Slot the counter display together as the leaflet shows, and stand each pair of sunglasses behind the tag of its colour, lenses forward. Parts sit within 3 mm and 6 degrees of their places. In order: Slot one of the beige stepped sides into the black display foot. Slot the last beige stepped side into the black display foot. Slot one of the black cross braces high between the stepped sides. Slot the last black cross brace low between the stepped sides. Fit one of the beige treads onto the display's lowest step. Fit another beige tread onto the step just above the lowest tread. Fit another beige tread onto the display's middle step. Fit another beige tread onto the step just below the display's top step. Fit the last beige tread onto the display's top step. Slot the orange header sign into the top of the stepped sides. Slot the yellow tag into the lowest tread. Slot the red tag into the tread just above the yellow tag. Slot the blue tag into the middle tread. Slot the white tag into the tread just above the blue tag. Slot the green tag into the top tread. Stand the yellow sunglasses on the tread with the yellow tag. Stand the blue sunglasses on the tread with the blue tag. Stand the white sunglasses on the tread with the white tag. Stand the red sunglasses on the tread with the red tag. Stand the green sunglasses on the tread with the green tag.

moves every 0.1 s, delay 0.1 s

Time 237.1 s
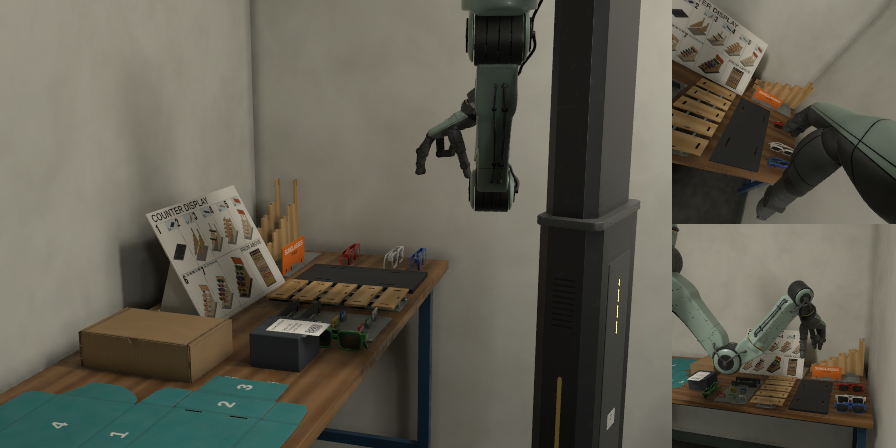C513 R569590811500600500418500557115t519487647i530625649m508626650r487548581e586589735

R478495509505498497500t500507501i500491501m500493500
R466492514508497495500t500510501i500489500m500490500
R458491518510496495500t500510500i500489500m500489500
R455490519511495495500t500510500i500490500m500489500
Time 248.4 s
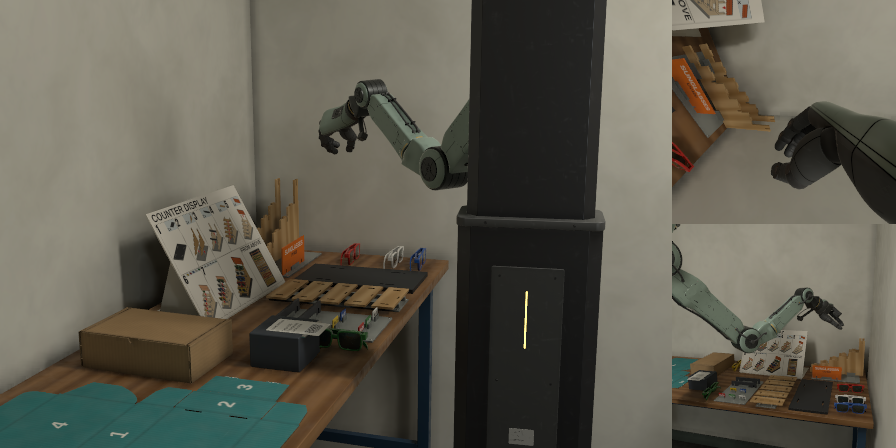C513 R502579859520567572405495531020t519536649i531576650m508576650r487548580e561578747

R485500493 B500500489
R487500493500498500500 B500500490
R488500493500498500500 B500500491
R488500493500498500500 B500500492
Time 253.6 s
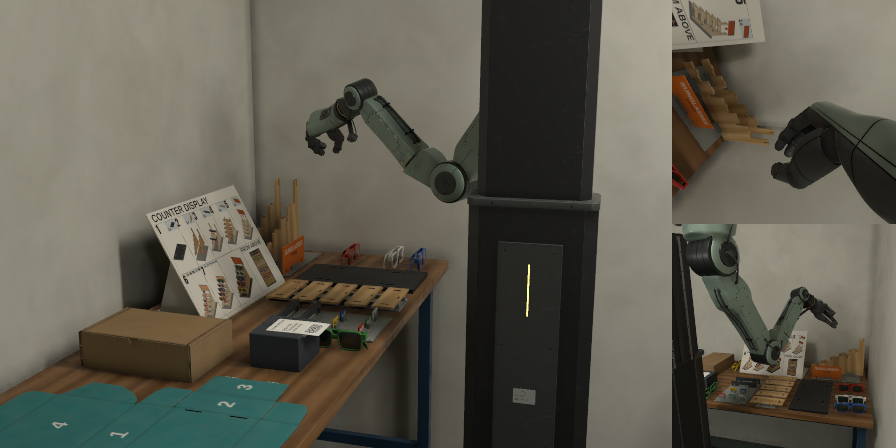C513 R493579855516567573404495526020t519536649i531576650m508576650r487548580e571589767

R496499487 B514500500
R496500488 B513500500
R496501488 B512500500
R497500489 B511500500
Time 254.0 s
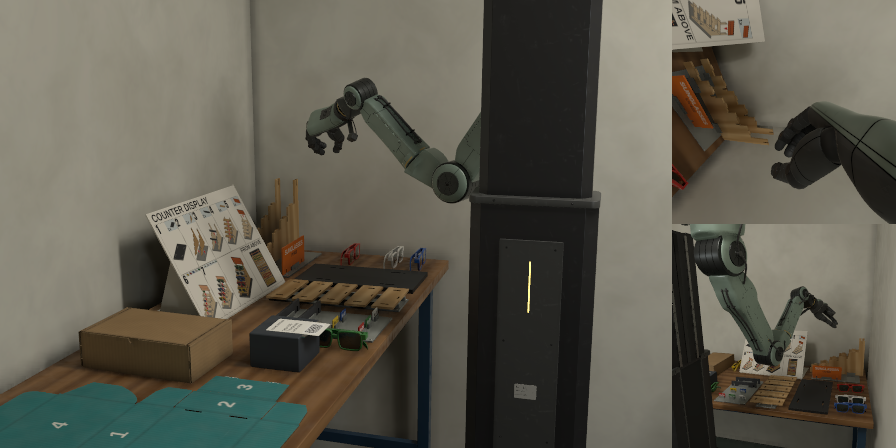C513 R493579855516567573404495526020t519536649i531576650m508576650r487548580e572590770

R497499489 B511500500
R497499490 B511500500
R497500492 B510500500
R498500493 B508500500
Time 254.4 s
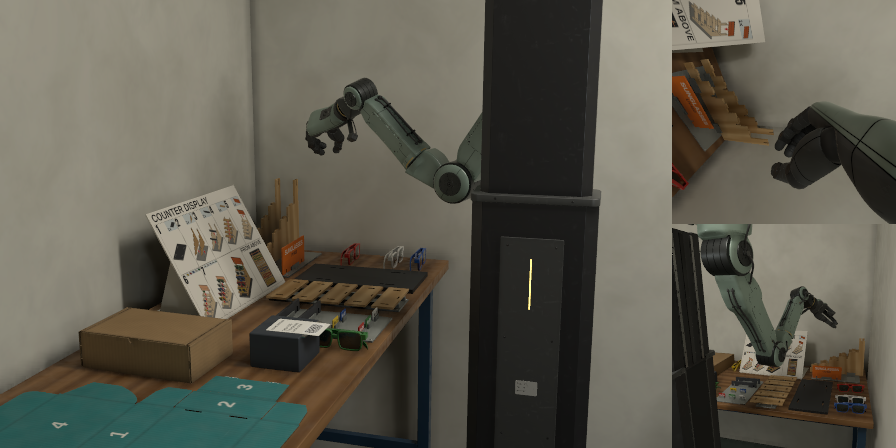C513 R493579855516567573404495526020t519536649i531576650m508576650r487548580e573590772

R498500492 B507500500
R497500492 B507500500
R498500494 B506500500
R499500496 B505500500
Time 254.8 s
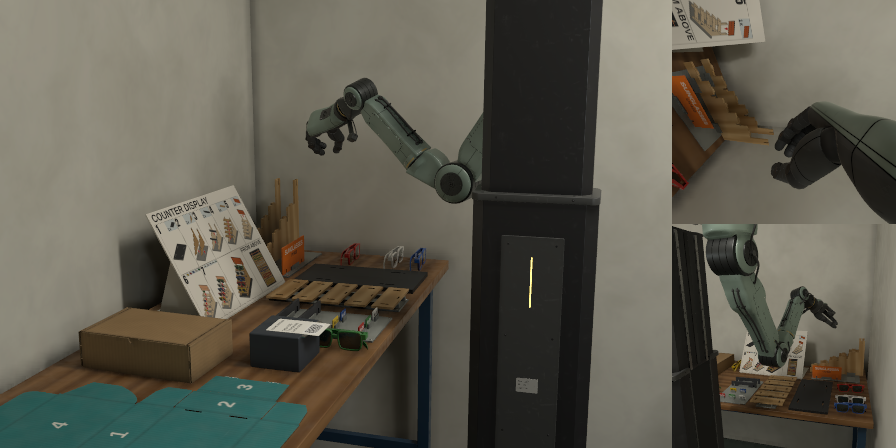C513 R493579855516567573404495526020t519536649i531576650m508576650r487548580e573591774

R499500497 B504500500
R499500497 B503500500
hold
R500499498 B501500500
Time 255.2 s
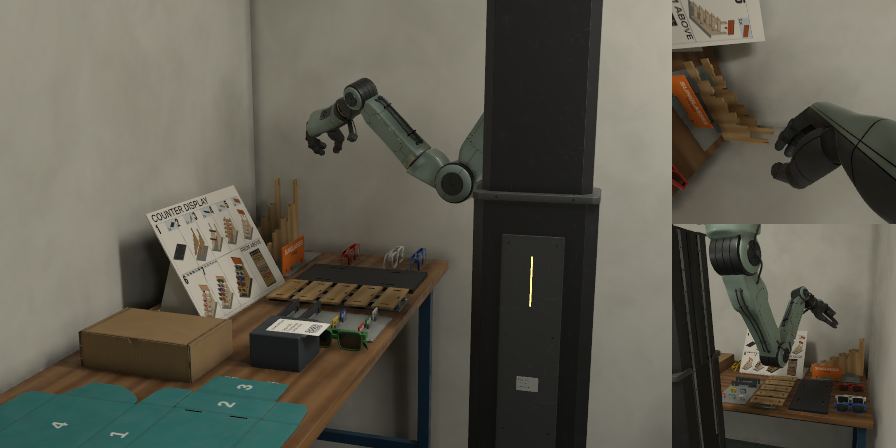C513 R493579855516567573404495526020t519536649i531576650m508576650r487548580e574591775

hold
hold
hold
R500501500
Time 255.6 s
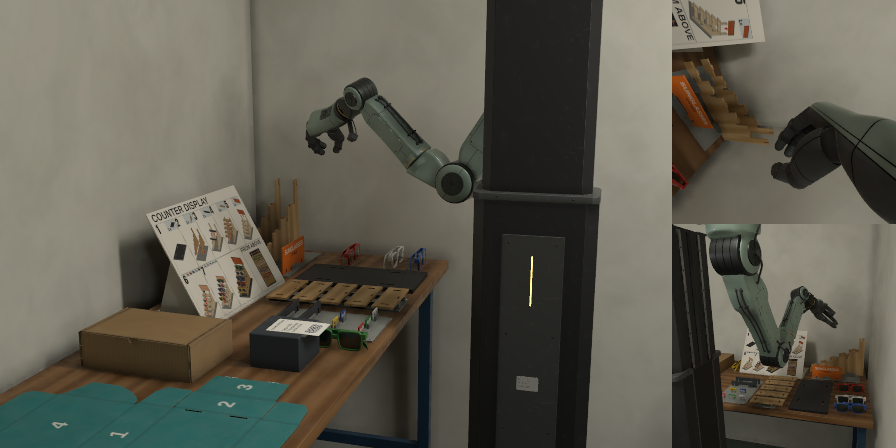C513 R493579855516567573404495526020t519536649i531576650m508576650r487548580e574591775

R500505500e500505500
R500511500e500512500
R500517500e500518500
R500521500e501521500
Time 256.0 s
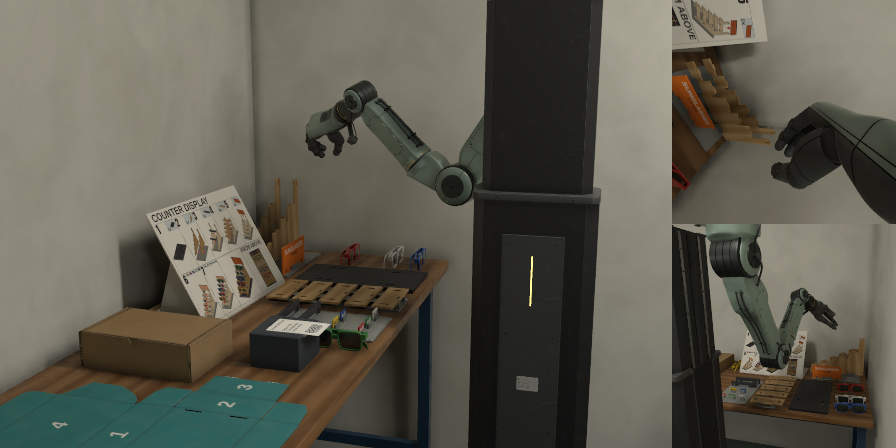C513 R493582855516567573404495526020t519536649i531576650m508576650r487548580e574593775

R500525500e502522499
R500525500e502522499
R501522500e501521499
R501519500e500520500
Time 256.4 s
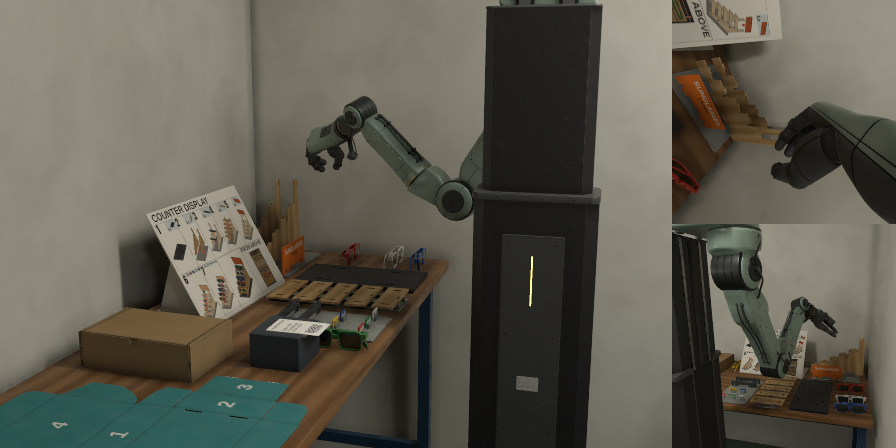C513 R493594855516567573404495526020t519536649i531576650m508576650r487548580e575605775

R500520500e500520500
R500520500e500520500
R500519500e500520500
R500519500e500520500
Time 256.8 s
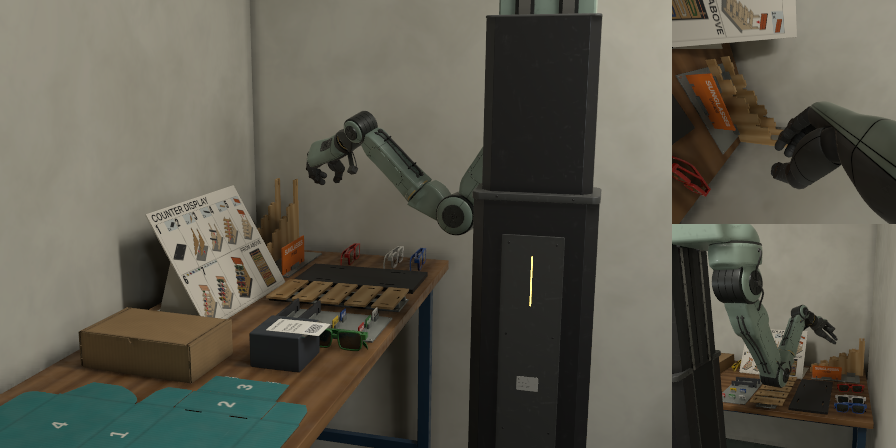C513 R493603855516567573404495526020t519536649i531576650m508576650r487548580e575614775

R500520500e500520500
R500520499e500520500
R500519499e499520500
R500519500e499520500
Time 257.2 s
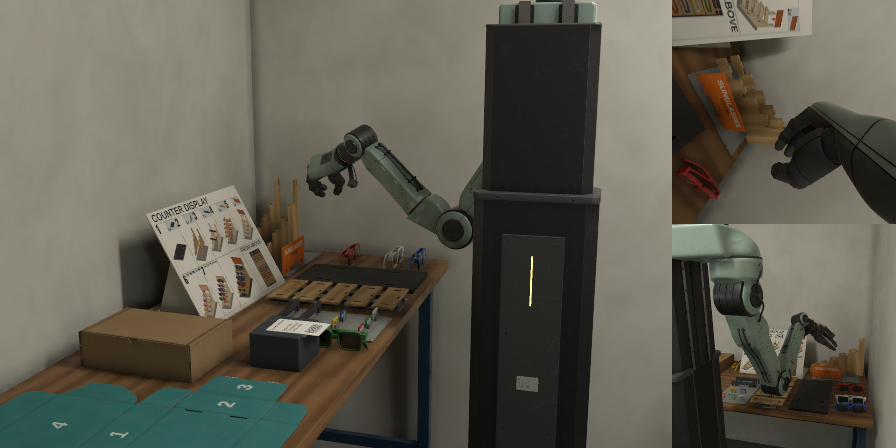C513 R493612855516567573404495526020t519536649i531576650m508576650r487548580e575623775

R500520500e500520500
R500519500e500520500
R500518500e499520500
R500515500e498519501
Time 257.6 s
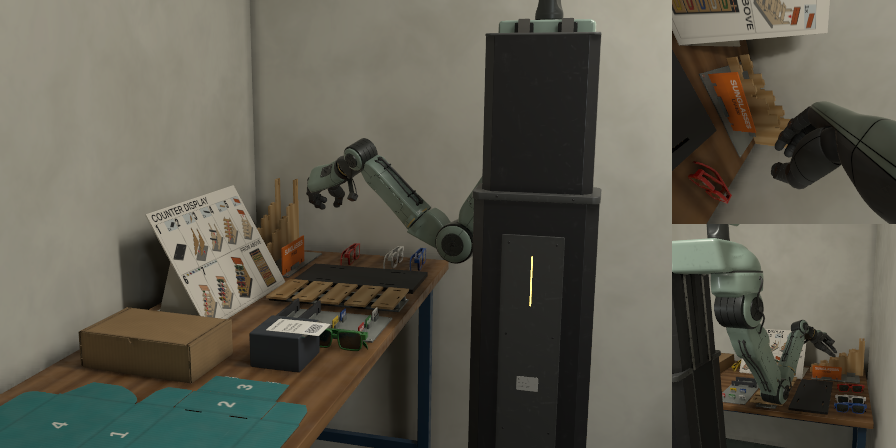C513 R493619855516567573404495526020t519536649i531576650m508576650r487548580e575630775

R501511500e498515501
R501505500e499507501
hold
R500500500
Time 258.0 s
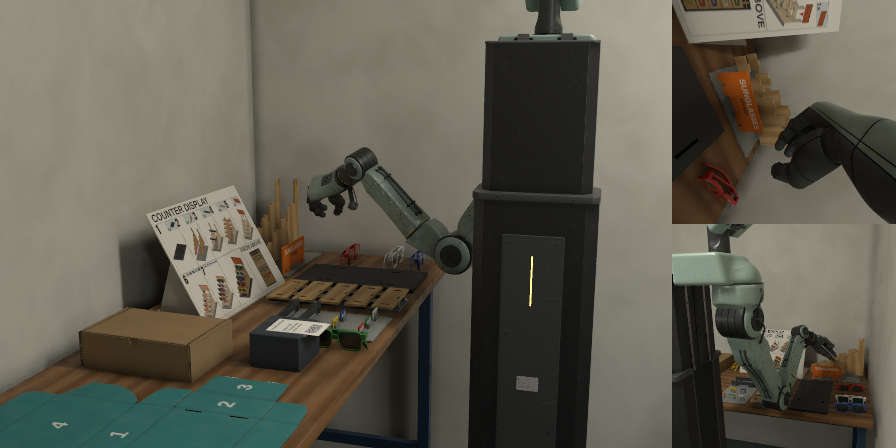C513 R493624855516567573404495526020t519536649i531576650m508576650r487548580e574636775

hold
hold
R488497510
R475493521
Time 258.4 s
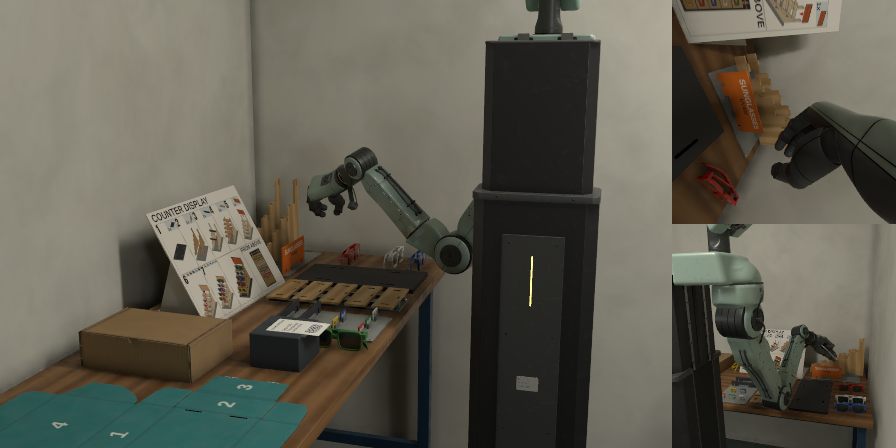C513 R491624856516567573404495526020t519536649i531576650m508576650r487548580e572634776

R466490528
R462491530
R459492529
R457495527
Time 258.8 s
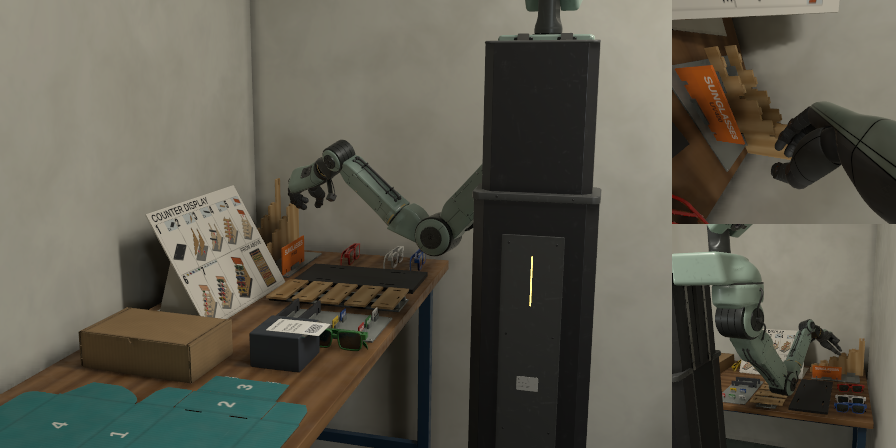C513 R475620869517567572404496527020t519536649i531576650m508576650r487548580e559622785

R459502524
R462510521
R472517515
R486522508
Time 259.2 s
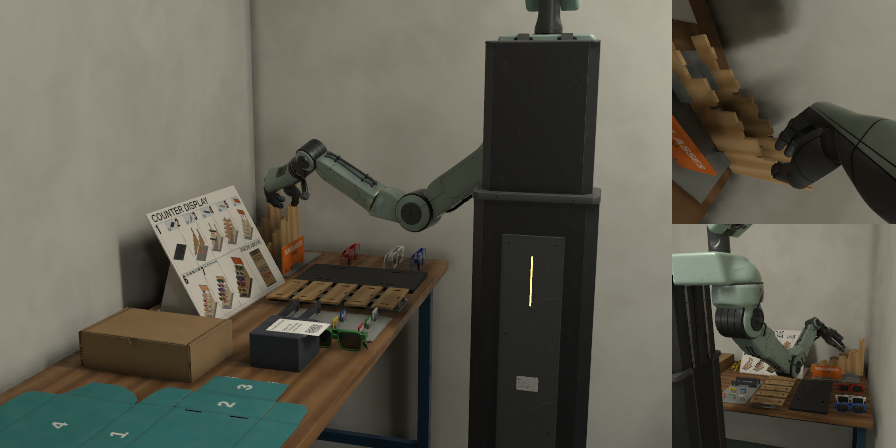C513 R460622877518567572404496527020t519536649i531576650m508576650r487548580e551612790

R496519503
R500509501500500501500
hold
hold
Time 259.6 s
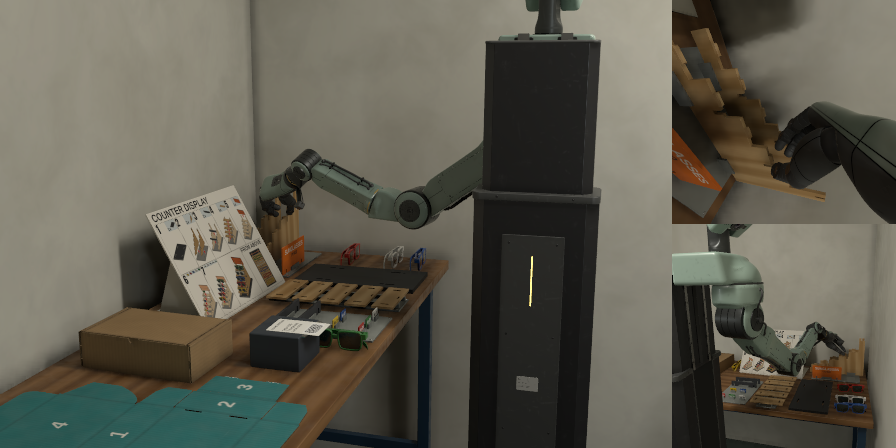C513 R458629879517567572404495527020t519536649i531576650m508576650r487548580e550610790

hold
R499506498
R498512497
R499516498
R500515500
